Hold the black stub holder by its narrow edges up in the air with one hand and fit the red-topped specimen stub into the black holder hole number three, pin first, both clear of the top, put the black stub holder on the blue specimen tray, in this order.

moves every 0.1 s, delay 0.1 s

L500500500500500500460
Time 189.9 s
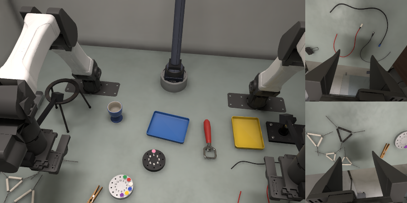C550 R433662343501600499599499487075 L580662325499600499599501489075

R503500500499498499500 L496499499499502501460
R509501499497494497500 L489499498497506504460
R515502500494489495500 L482498496495511506478
R521502499491484493500 L475497495493516509500
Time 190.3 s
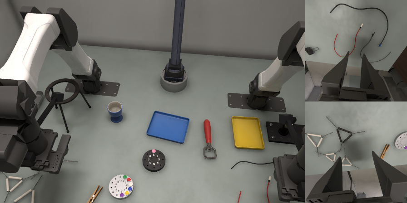C550 R434663343501600499599499489075 L579662325499600499599501487023

R526503498489480492500 L469496493492520511500
R529505497487477491500 L466496491491523513500
R531506496486475490500 L463496490490525514500
R532506495485474489500 L462497490490526515500
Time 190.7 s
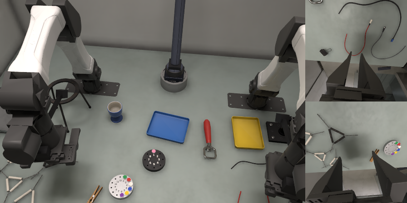C550 R441664345508599493600492506075 L571661324489599494595509471022

R532506494485473489500 L461496490489526515500
R533505493484473489500 L461496490489526515500
R533505493484473489500 L461495490489526515500
R533505493484473488500 L460496490489527515500
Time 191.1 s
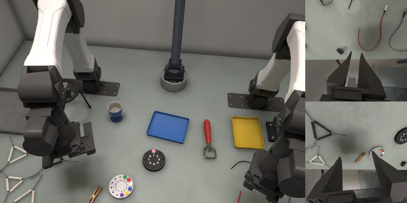C550 R450666347520597486594485530075 L561661323475596490584517449022

R534504493484473488500 L460496490489527515500
R534504494484473488500 L461495490489527515500
R535503495484473488500 L461495490489527515500
R535503495484473488500 L460495489489527515500
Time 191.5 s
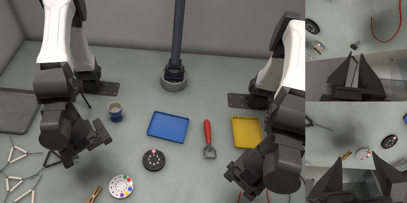C550 R459668347534592482583480553075 L550660321461592490567521429022

R536503495484473489500 L460495489489527515500
R535503496484473489500 L461495489489527516500
R535502497484473488500 L461495490489527516500
R534502497485473488500 L461495492489527516500
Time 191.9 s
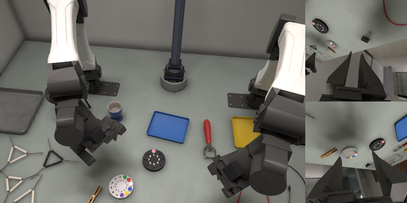C550 R468670348547587482566480573075 L540659319448585493546521414022

R535501498485473488500 L460495493489527516500
R535501498484473488500 L460494494489527516500
R535501499484473488500 L461494495490527515500
R535502499485473488500 L462494496490527515500
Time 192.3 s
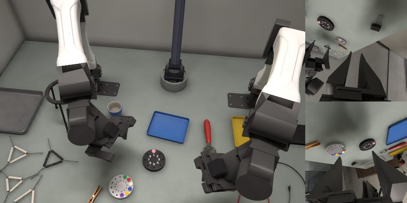C550 R477672349559580485544483588075 L529658317437577500522518404022

R535503499485473488500 L462494498491527515500
R535503500485473487500 L464495500492527514500
R535507501486475488500 L467495501493525513500
R534510501487477489500 L472496502494523512500
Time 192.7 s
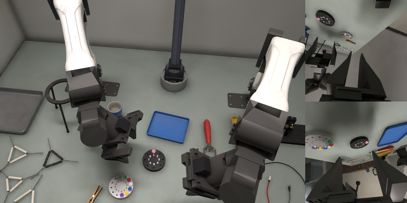C550 R486673351569572492521490597075 L519656314428569509497509400022

R530514499489482491500 L477497504495519510500
R523515498 L481497505496516509500
R515512496 L486498505498512507500
hold
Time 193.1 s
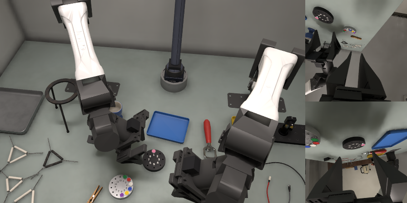C550 R493678352574567499504496600075 L512655314425564517479502402022

hold
hold
R504500498
R505503499500500498500
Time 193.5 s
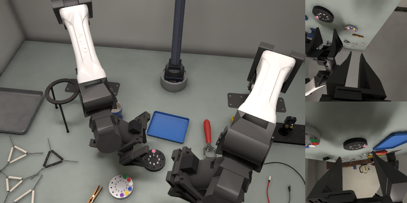C550 R495679351575566498503499600075 L510655314424562520475500403022

R507507500501501497500
R509511499
R510512499501501496500
R510512497500501496500
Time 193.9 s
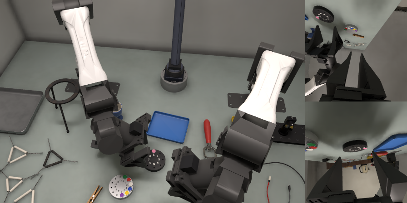C550 R496682352575566499504498600075 L510655314424561520474500403022

R509512496500501495500
R508510496499501496500
R507508496
hold
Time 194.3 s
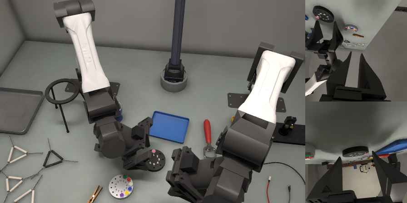C550 R497686352577564498504497600075 L510655314424561520474500403022

hold
hold
hold
R506501500
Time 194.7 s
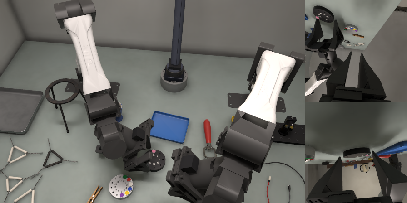C550 R498686351577563497504499600075 L510655314424561520474500403022

R509502500
R512502500
R513503499
R512502498
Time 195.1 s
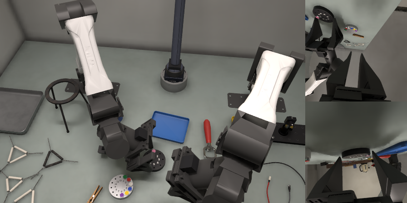C550 R500687351578563498504498600075 L510655314424561520474500403022

R510502497
R506502497
hold
hold
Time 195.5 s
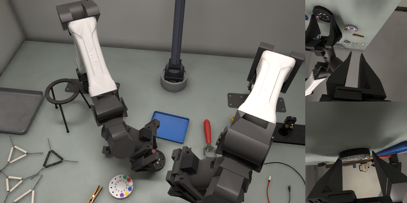C550 R503687352578562499503498600075 L510655314424561520474500403022

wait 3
R499501498
R497500498
R497500497
R497501498
R497502498500501500500
hold
R498503499
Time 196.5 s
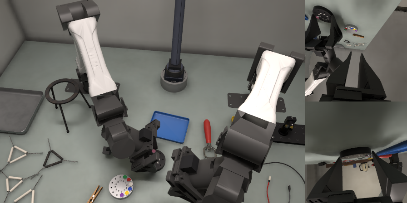C550 R502687351578562498504498600075 L510655314424561520474500403022

R499503500
hold
hold
hold
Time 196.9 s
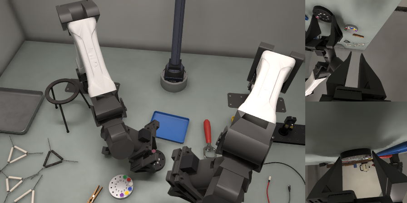C550 R502688351578562498505498600075 L510655314424561520474500403022

R500501498500500500460
R500501499500500500460
R500501499500500500460
R500501499500500500490
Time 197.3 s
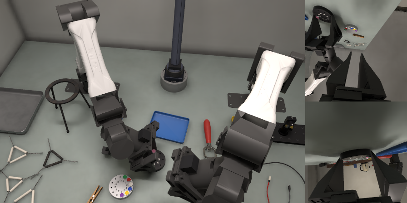C550 R502688351578562498505498600069 L510655314424561520474500403022

R500501499500500500490
R500501499500500500490
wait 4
R500493500 L494504505501503500500
R501485501500501500500 L487508508501504500500
R502474506500505500500 L476515515501509500500
R504465512500510501500 L466521523501512501500
R505463519501516501500 L460525528501516502500
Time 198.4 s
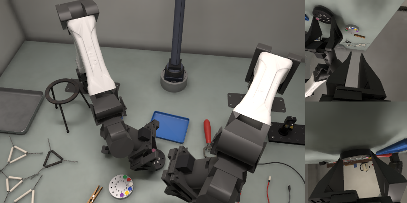C550 R502685351578562497505499600069 L507657316425562523472501404022

R505465526503521501500 L457528533501518502500
R504467527503525500500 L455529533501519503500
R504467525502527500500 L456529533501518503500
R503470521502526500500 L462529529501516503500
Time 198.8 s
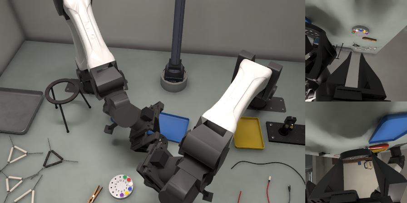C550 R504674359577562487517499599069 L495665325430561536457503410022

R502474517502525500500 L470529524501512503500
R500482512503521500500 L480523516
R498490508503517500500 L487517509499504502500
R497496504
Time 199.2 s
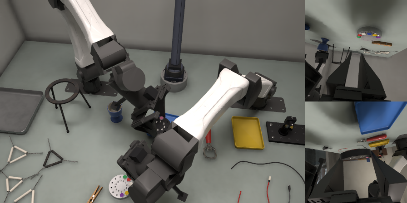C550 R506665367574562473535499594069 L485674333435560546445504417022

R497499502 L493505499498501503500
hold
hold
L497501498
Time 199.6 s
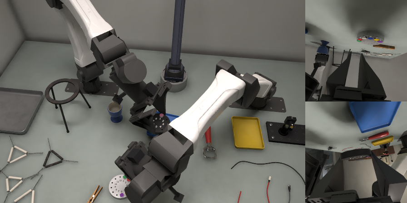C550 R505664368571563468543497590069 L484676334435560547444503417022

L497504499
L497508499500500501500
L497511499
L496513498500499502500
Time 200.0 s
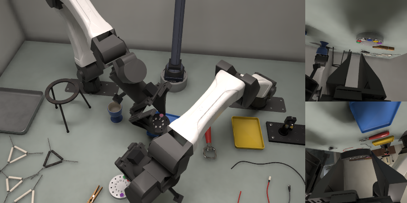C550 R505664368571563468544497590069 L483678334435560547444503417022

L497516498
L496515498
L495510497500499502500
hold
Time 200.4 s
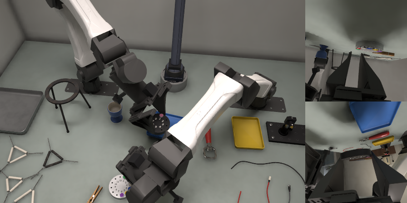C550 R505664368571563468544497590069 L484683335435560547444504417022

hold
R500499500500501500500
hold
L498501500
L498503501
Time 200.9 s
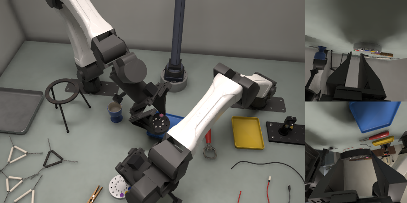C550 R505664368570563468544497590069 L483684334434559546444502417022

L498504501
L498506501
L497505501
L497505500
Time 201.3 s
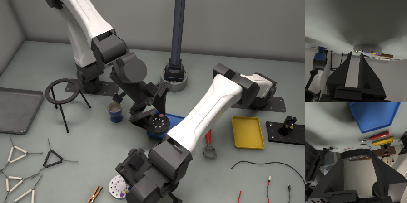C550 R505664368570563468544497590069 L483685334434559546444503417022

L497504500
L498503500
hold
hold
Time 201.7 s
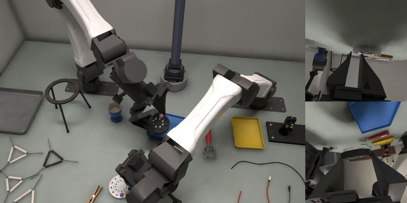C550 R505664368570563468544497590069 L483685334434559546444502417022

hold
L499500501
L499498501
L499497501
hold
L499499502
L500501502
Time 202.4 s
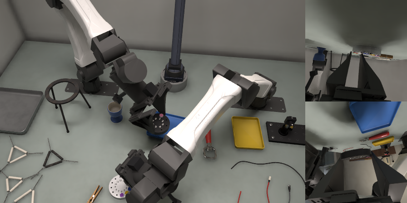C550 R505664368570563468544497590069 L482685334434559546444502417022

L500503502
L500503501
L500503501
hold
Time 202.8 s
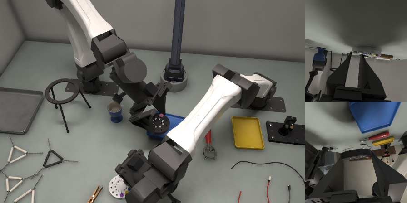C550 R505664368570563468544497590069 L482685334433558546444501417022

hold
L504501501
L505499501
L506498502
L507498503
L507500504
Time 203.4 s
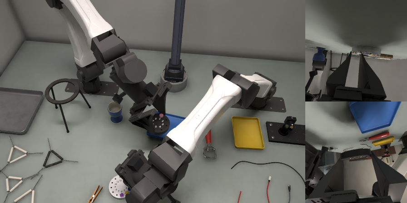C550 R505664368570563468544497590069 L482685334433558546444501417022

L505501503
L503503502
L502504501
hold
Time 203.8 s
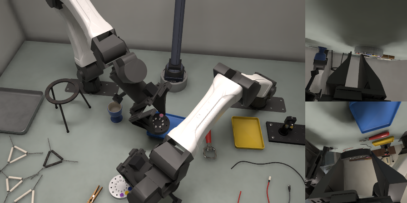C550 R505664368570563468544497590069 L483685335433558547444503417022

hold
hold
hold
L503504498499499498495
hold
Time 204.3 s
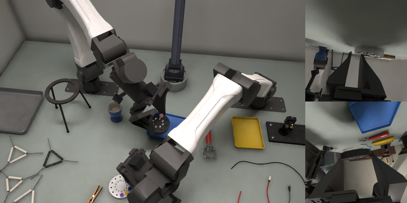C550 R505664368570563468544497590069 L483685335433557547444502417022

L504504499499499497495
hold
L504504499499499497496
hold
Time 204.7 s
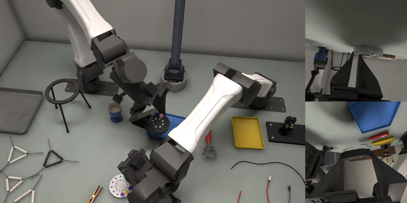C550 R505664368570563468544497590069 L482685335432556547444502417012

L504504499499499497497
hold
L504504499499499497497
L504504499499499497497
L504504499499499496497
L504504499499499496497
L504504498499499496497
L504504498499499496504
hold
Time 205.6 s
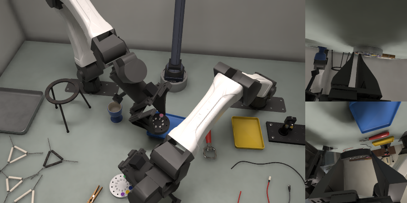C550 R505664368570563468544497590069 L482685335432557547444501417011

L504504499500499497500
hold
hold
L501502500501500497500
L500500501502500496500
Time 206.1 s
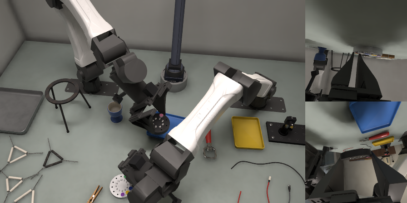C550 R505664368570563468544497590069 L483685335433557546444501417011

L500494502503500495500
L501488503504500494500
L503486504
L505487504505500494500
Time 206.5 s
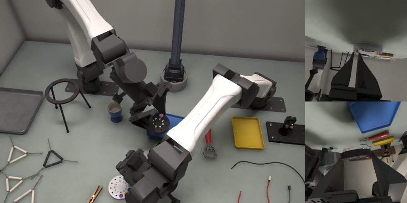C550 R505664368570563468544497590069 L481683334433558547444502417011

L508494506
hold
L508502506
hold
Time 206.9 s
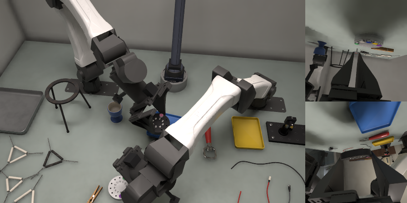C550 R505664368570563468544497590069 L481679334435559548444505417011

L504502501501499498500
L507497498499498500500
L513491496497496501500
L525479495496494502500
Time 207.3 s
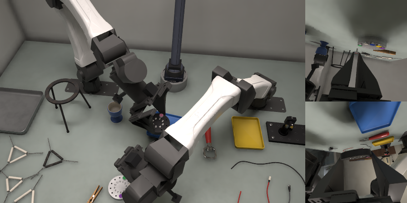C550 R505664368570563468544497590069 L483680335436559549444509417011

L537471495495491503500
L547468498495489503500
R500499498 L552468503495488503500
R501503492499497499500 L550468510495487503500
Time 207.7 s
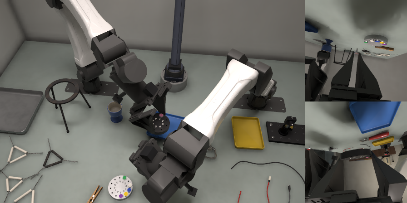C550 R505664368570563468544497590069 L494673336432559544450507414011

R503507483498493498500 L547468517495487502500
R503514471498488498500 L538468528496486502500
R505515462496484497500 L529471536496487502500
R506512463494483496500 L514486536497488501500
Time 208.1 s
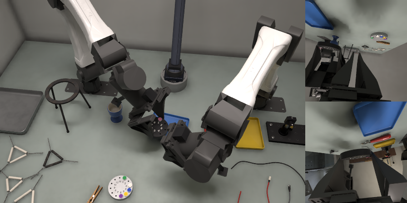C550 R504668365569565470543495590069 L510663342426559534461503408011

R507507472494484495500 L501502528498490501500
R507501483 L492514514
L489516501498494500500
L489510493
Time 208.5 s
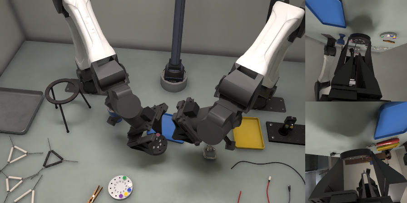C550 R503673356573565477533496594069 L514661355424559528468504405011

hold
L495502493498498501500
R505495496
L498503497
